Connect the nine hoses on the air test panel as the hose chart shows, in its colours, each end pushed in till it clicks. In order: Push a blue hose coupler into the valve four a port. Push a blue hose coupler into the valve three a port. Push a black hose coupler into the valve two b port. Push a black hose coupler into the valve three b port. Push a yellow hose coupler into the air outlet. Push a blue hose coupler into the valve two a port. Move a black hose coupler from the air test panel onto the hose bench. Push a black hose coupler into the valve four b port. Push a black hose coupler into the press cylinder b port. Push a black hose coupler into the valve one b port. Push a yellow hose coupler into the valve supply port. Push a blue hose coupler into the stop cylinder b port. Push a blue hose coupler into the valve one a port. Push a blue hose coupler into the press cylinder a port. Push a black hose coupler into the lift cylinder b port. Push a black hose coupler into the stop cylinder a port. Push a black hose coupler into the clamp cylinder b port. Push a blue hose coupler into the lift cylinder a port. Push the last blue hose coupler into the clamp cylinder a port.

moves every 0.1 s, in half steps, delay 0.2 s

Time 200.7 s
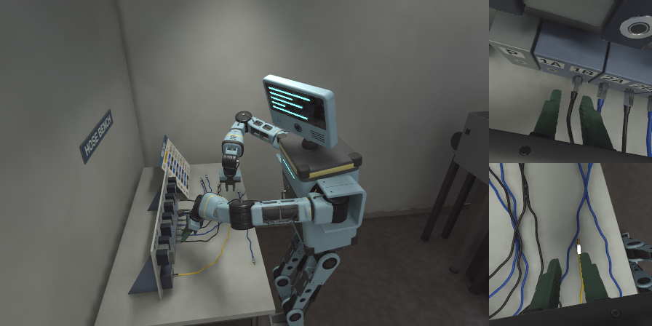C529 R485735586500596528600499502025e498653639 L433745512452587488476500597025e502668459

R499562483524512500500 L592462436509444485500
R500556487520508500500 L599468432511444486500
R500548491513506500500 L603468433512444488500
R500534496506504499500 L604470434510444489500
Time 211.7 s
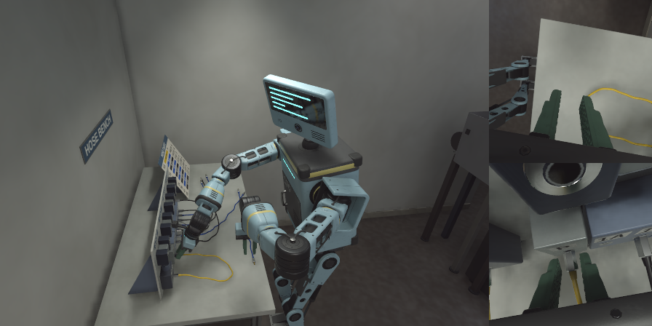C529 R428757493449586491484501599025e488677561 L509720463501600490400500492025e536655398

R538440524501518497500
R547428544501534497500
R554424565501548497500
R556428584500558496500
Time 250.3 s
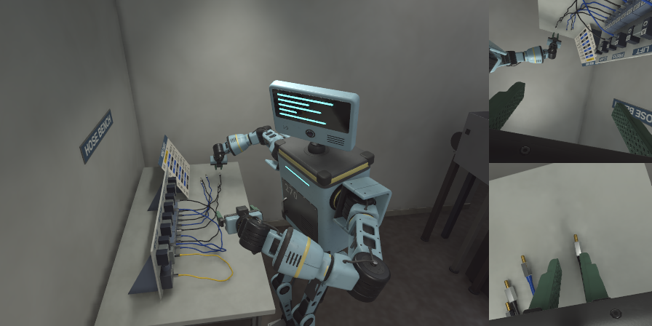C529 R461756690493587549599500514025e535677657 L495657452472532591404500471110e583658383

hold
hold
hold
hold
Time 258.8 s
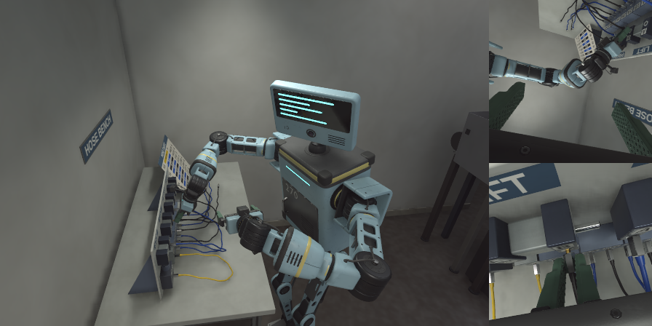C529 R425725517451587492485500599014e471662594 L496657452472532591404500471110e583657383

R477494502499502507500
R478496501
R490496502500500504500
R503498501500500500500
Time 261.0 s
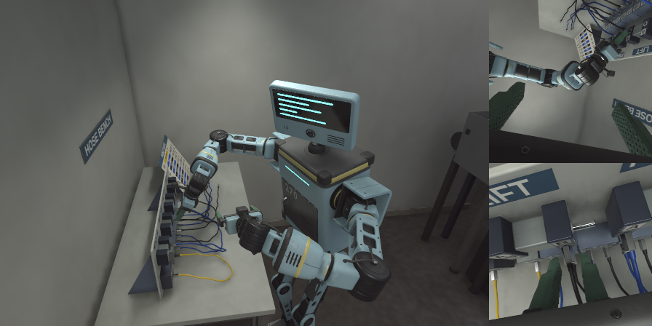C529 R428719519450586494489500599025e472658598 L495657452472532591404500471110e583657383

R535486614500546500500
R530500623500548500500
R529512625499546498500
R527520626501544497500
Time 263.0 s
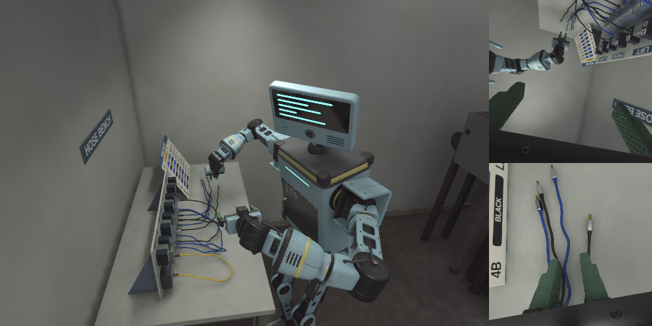C529 R458745642489587548598500522025e523666654 L495657452472532591404499471110e583657383

R510538546501518502500
R505526526501510502500
R501512513500504500500
hold
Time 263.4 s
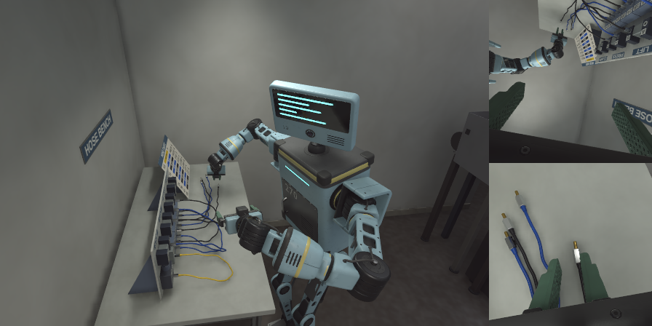C529 R461756656498587550600500504025e522666654 L495657452472532591404500471110e583657383

hold
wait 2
R501500497
hold
hold
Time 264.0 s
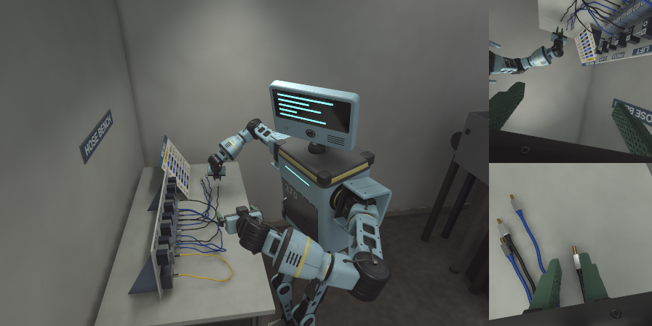C529 R461756657498587550600500503025e522666654 L495657452472532591404500471110e583657383

R501508497
R504518498
R504530498
R505538497
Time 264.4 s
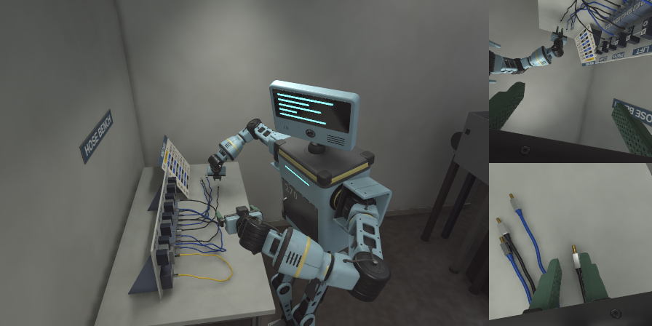C529 R461758656498587550600500503025e521666653 L495657452472532591404500471110e583657383

R504536500
R503532501
R501526502
R502524504
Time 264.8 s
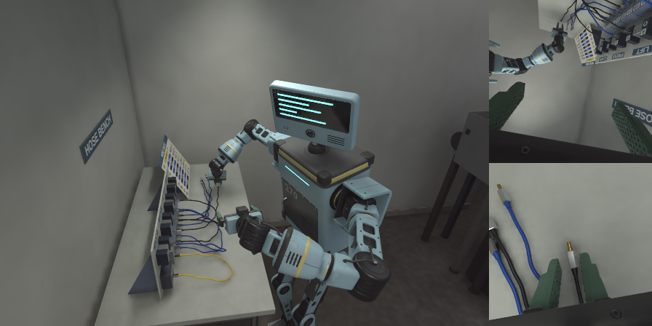C529 R462766656498587550600500504025e517667652 L495657452472532591404500471110e583657383

R500518504
R499512503
hold
hold
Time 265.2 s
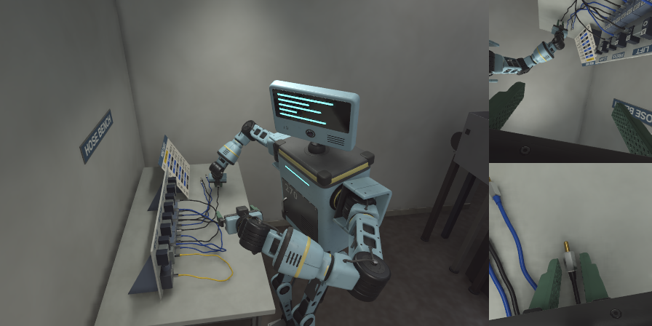C529 R462770657498587550600500504025e514668650 L495657452472532591404500471110e583657383

R500500500500500500476
hold
hold
hold
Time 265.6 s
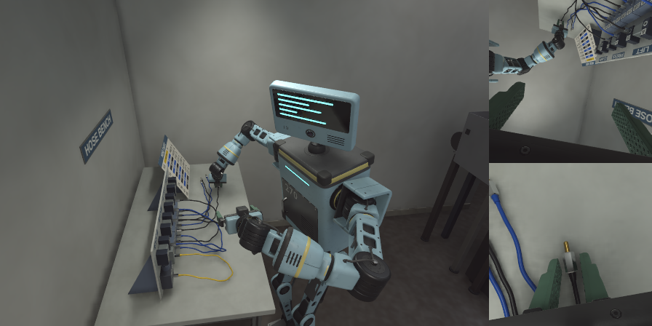C529 R462770657498587550600500504015e514668650 L495657452472532591404500471110e583657383

hold
hold
R505494491
R510486478
R520474458498498501500
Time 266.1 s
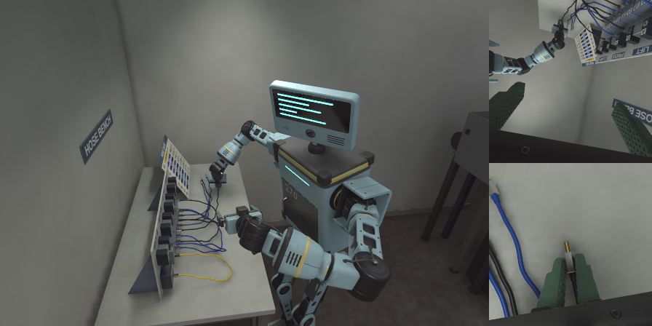C529 R463770656498587550600500504014e515668651 L495657452472532591404500471110e583657383

R531462437
R539456418497496499500
R545454402
R546460395497496499500
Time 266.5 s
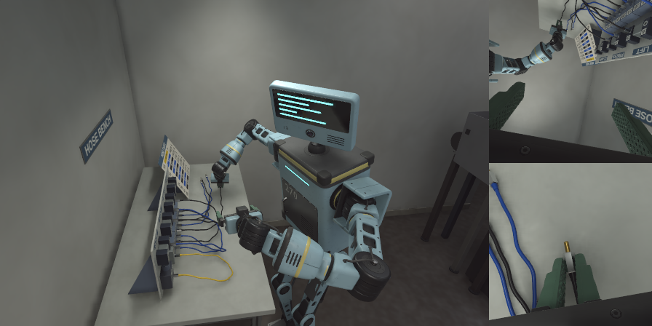C529 R470761640497588548600500506014e519666653 L495657452472532591404500471110e583657383

R546468389497496499500
R545476382497496499500
R543482379497496499500
R541486378497496497500
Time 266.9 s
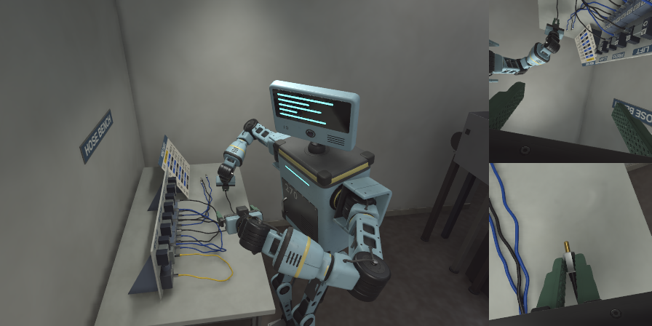C529 R478755619495588546600501509014e515667651 L495657452472532591404500471110e583657383

R541492378497494497500e412514437
R537494379497490497500e405512423
R534494378496486500500e407516408
R536498378495482498500e413522397
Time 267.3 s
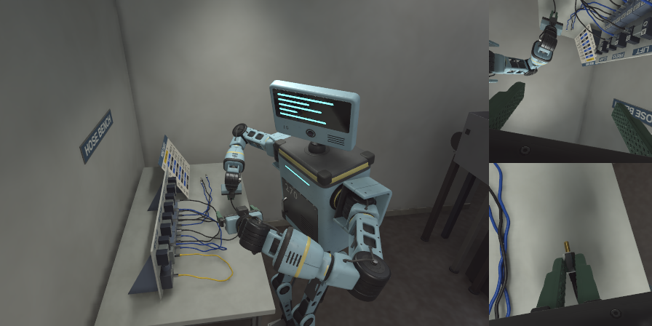C529 R487752592493590544599500514014e496670638 L495657452472532591404499471110e583657383

R532496373493478499500e420524383
R528498375492472497500e431524378
R527498373494468496500e441522373
R523492373492464497500e457516372
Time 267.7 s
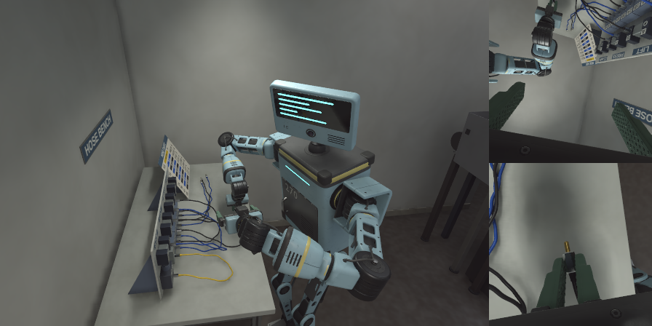C529 R494752565487591538595500530014e478675613 L495658452472532591404500471110e583657383

R518490373491460495500e469508376
R514488372493456494500e478502380
R509484371493454494500e488494387
R503478369493450494500
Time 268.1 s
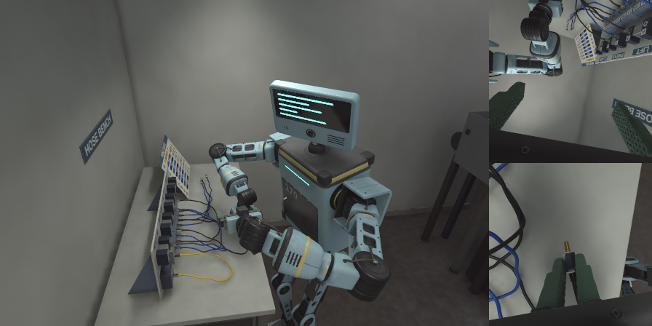C529 R498750537480594529582500557014e470677585 L495657452472532591404500471110e583657383

R497474374494450496500
R488468373494450496500
R477462378497450497500
R461456386500450500500
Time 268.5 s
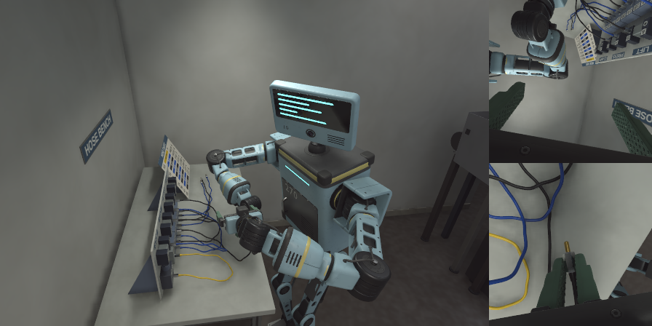C529 R497744509475595517556500583014e470673563 L495657452472532591404500471110e583657383

R448452392500452504500
R433450403500456509500
R421450411501460513500
R408452419500462515500
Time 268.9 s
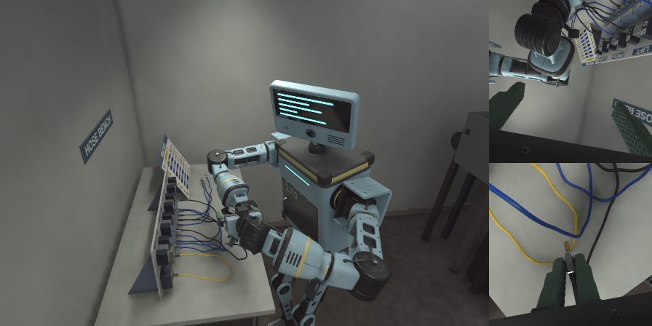C529 R486734486468595508523500597014e473665551 L495657452472532591404500471110e583657383

R400456427500466515500
R396466438500472515500
R398478446498478514500
R407490455497482512500
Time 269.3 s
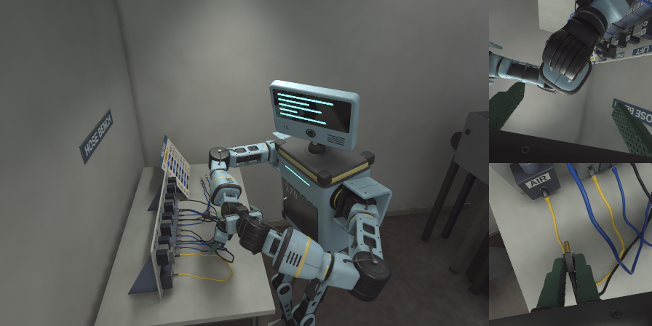C529 R465725470458591500498500600014e475659544 L495657452472532591404500471110e583657383

R419498467498486510500
R433504474499490507500
R445508481498494505500
R461508487499496503500
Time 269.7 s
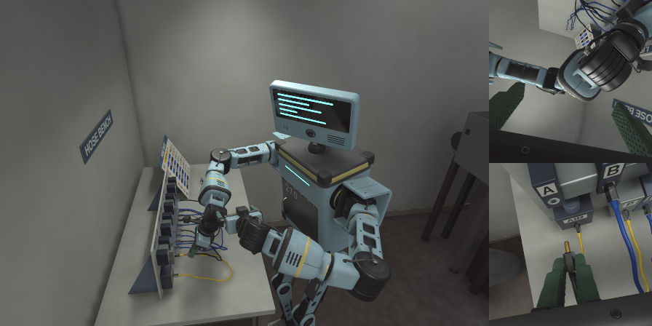C529 R447724461452587494487500599014e477660541 L495657452472532591404500471110e583657383

R475506494
R488502497
hold
hold
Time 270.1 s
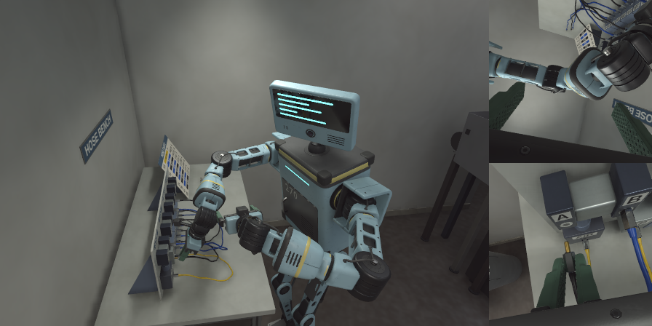C529 R441725459451587493485500599014e478662539 L495657452472532591404500471110e583657383

hold
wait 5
R494502501
R487502501
R481502502498498501500
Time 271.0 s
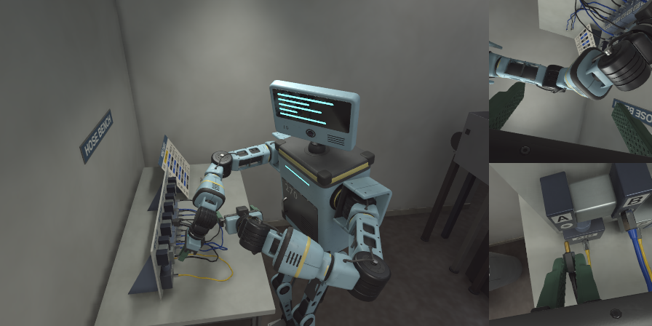C529 R440725460451587493486500599014e478662539 L495657452472532591404500471110e583657383

R478502501
R476502500
R479500498
R481500498501500502500
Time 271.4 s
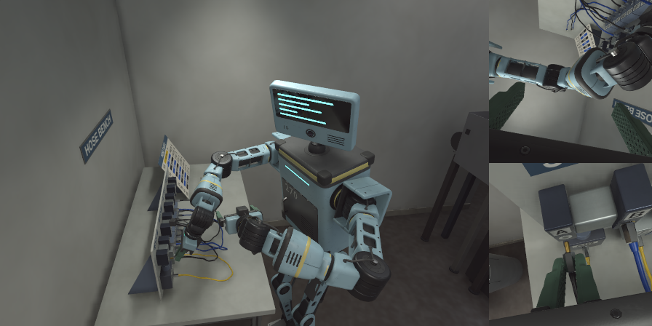C529 R436725460451587492485501599014e477663539 L495657452472532591404500471110e583657383

R478498501500502504500
R474498501
R473498504500502504500
R470498503499502507500
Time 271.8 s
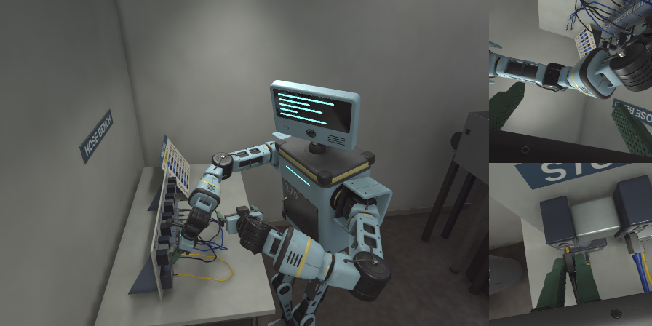C529 R433726459451587492485501599014e478663538 L495657452472532591404500471110e583657383

R469498503
R471498504
R478498506
R490498502500502504500
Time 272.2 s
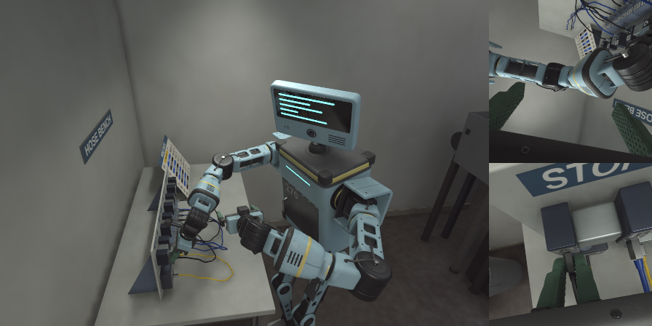C529 R432726459450586492485501599014e478664537 L496657452472532591404499471110e583657383

R503498501500500500500
R504498500
hold
R504500500
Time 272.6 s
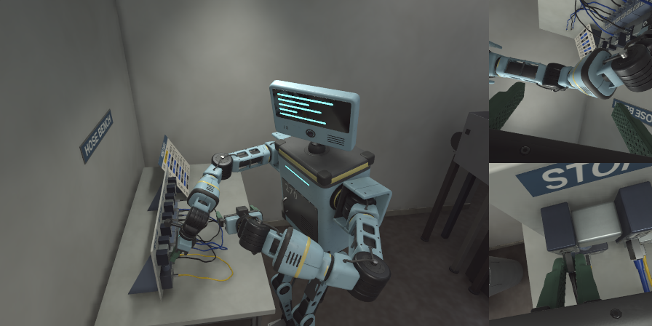C529 R432726459450586492485501599014e478663538 L495657452472532591404500471110e583657383

hold
R500500500
hold
hold
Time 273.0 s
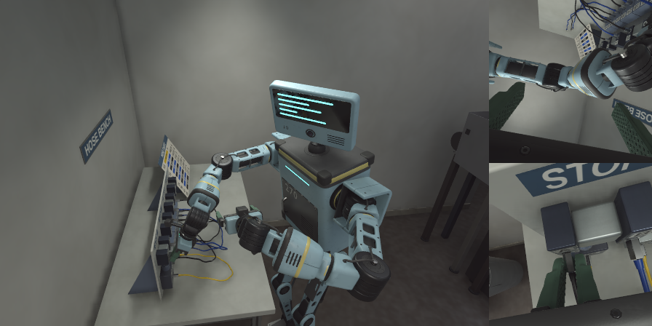C529 R432726459450586492485501599014e478664538 L495657452472532591404500471110e583657383

hold
R502500499500500500511
R504498500
R506498499
R503498501
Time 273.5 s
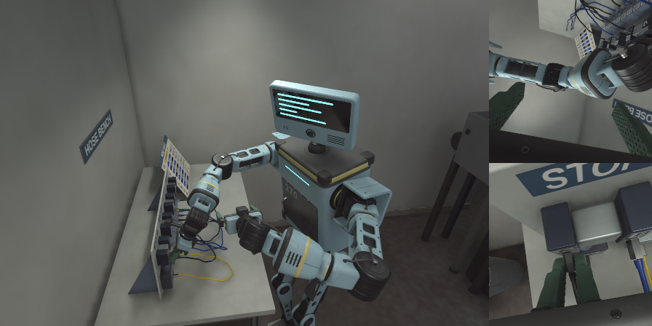C529 R433726459450586492485501599025e478664538 L495657452472532591404500471110e583657383

hold
R505490502
R513478505
R521462521502504499500
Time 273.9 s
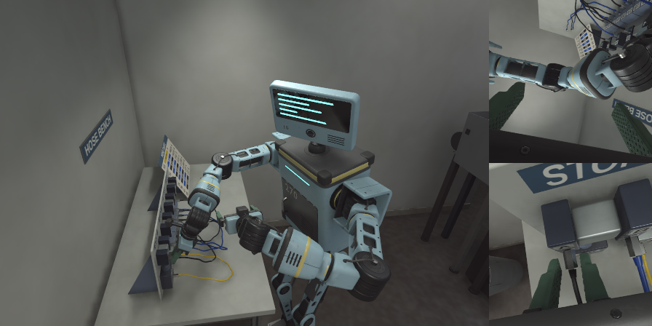C529 R433725459450586492485501599025e478663538 L495657452472532591404500471110e583657383

R523450545502510499500
R519452575500518500500
R514460602500524500500
R506472618500528500500
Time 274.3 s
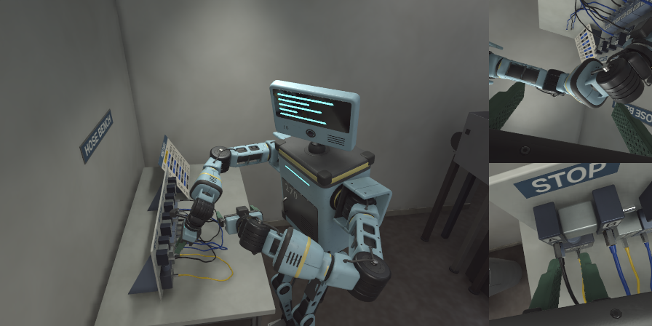C529 R438715469450586496492500600025e474656547 L495657452472531591404500471110e583657383

R501482627500528500500
R498492629501526497500
R497494631501526497500
R495498632500526500500
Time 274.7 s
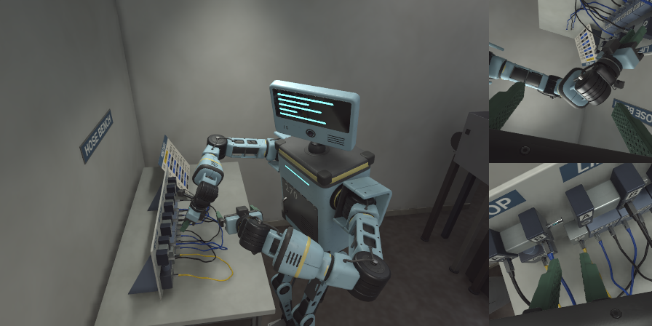C529 R439711495450586505511501599025e470651568 L495657452472531591404500471110e583657383

R494502630500524500500
R494504630502524499500
R494506630502522499500
R493508629502522499500
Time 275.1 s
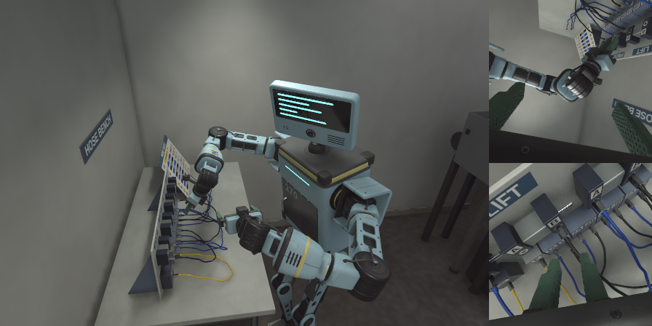C529 R438711526452586515531501595025e471652592 L495657452472531591404500471110e583657383

R493512629500520500500
R495516628500520500500e542510600
R494518626502520499500e545510594
R493518624502520499500e550516589
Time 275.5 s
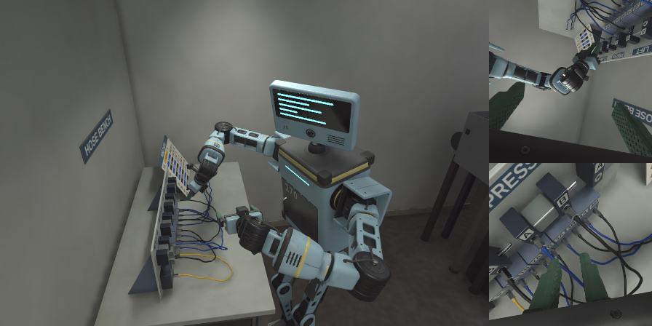C529 R437713551454586521543501590025e478654614 L495657452472532591404500471110e583657383

R493524624500518500500e556524584
R493522622500518500500
R493528624500518500500
R494532622502518499500
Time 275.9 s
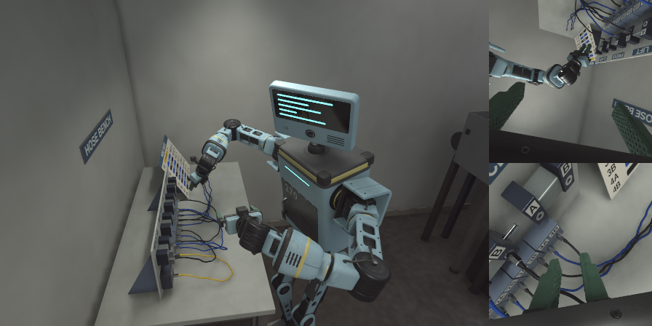C529 R436717578457586527555501583025e491658633 L495657452472532591404499471110e583657383

R494532622500520500500
R493534622500520500500
R493536620500520500500
R493538620500522500500
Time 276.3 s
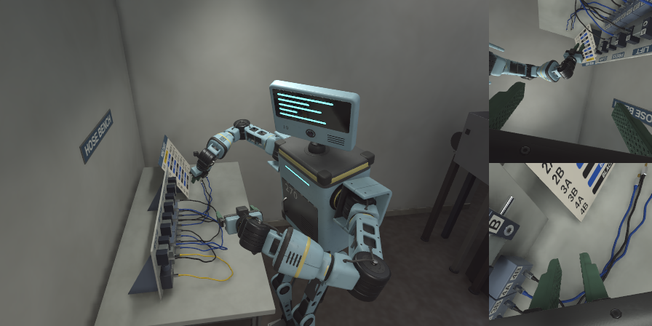C529 R435725604462587533567501575025e504663645 L495657452472532591404500471110e583657383

R493542620500522500500
R493544618500522500500
R493544618500522500500
R493548618500522500500
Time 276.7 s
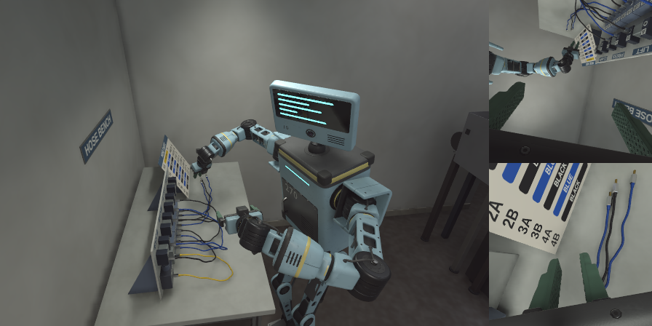C529 R433734630468587539578500563025e513665650 L495657452472532591404500471110e583657383

R494552615500522500500
R494554606500522500500
R493554600500522500500
R494552582500518500500
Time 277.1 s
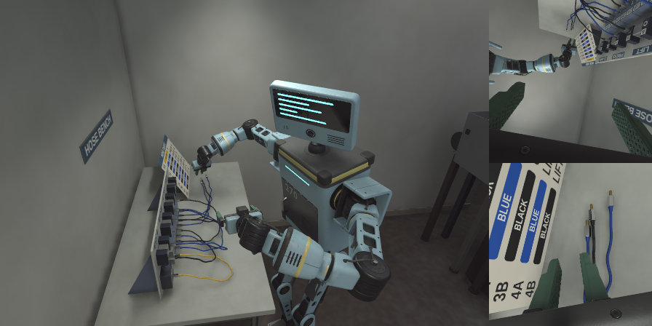C529 R432745656476587543587500549025e514666650 L495657452472532591404500471110e583657383

R494546564500514500500
R497534541500508500500
R498522525501504502500
R500512513
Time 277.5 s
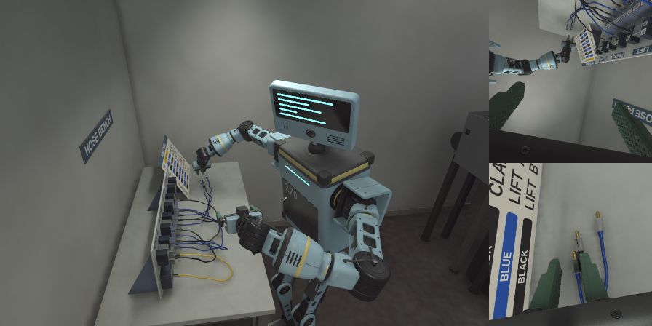C529 R432755671481587546592500539025e509667647 L495657452472532591404500471110e583657383

hold
hold
R499508503500500500495
R498516510
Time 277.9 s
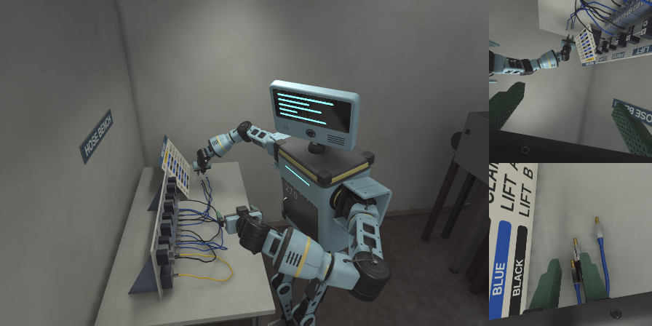C529 R432756672481587546592500539025e508668647 L495657452472532591404500471110e583657383

R498524519
R498532525
R498536525
R497534523
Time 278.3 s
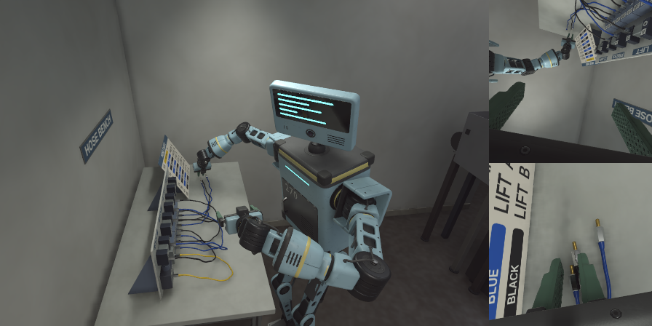C529 R431761676481587546592500538020e505669645 L495657452472532591404500471110e583657383

R498530514
R501528506
R501520502
R505514502
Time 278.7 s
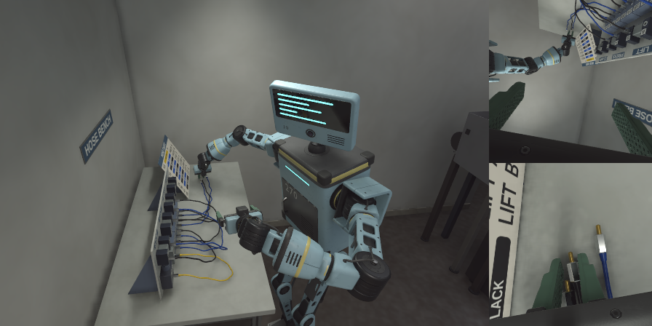C529 R431769679481587546592500539020e501672642 L495657452472532591404500471110e583657383

R511506504
R516502506
R515500504
R510500498
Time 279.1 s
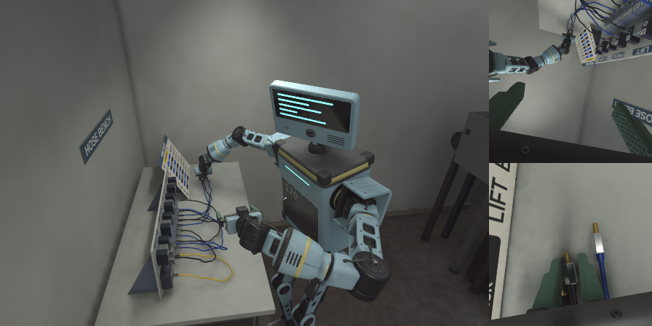C529 R433770680481587546592500539020e502673642 L495657452472532591404500471110e583657383

R506500493
R503500488
R501500488
R501500493
